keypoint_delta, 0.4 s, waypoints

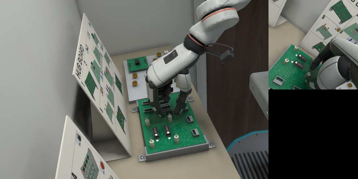R 17 505 598, -5 100 -1, -99 -5 -10, 9, tips 22 44 177, 22 87 179, 9 62 105, -14 57 94, -30 56 84. Camera 561, -10 57 82, 99 17 0

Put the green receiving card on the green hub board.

R500486499496500501505500501t500502500i500500500m500500500r500500500l501500500
